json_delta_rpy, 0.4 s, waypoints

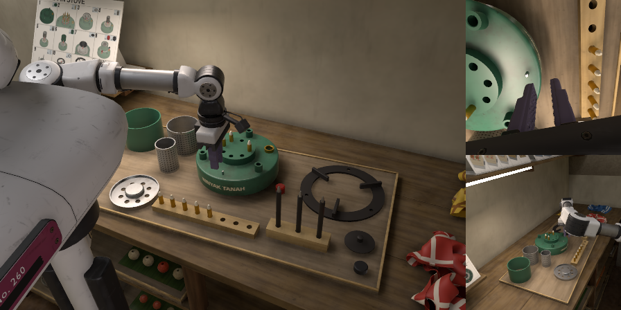R 638 -174 136, 0 1 -100, -100 8 0, 19. Base. Camera -163 -446 779, 77 22 -60, 23 -97 -5

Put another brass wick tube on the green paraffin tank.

{"arm": {"position": {"x": -91.9, "y": 0.0, "z": -39.0}, "rotation": {"roll": 0.0, "pitch": 0.2, "yaw": -8.4}}, "base": {"forward": -0.1, "left": 0.1, "turn_left": 0.0}}
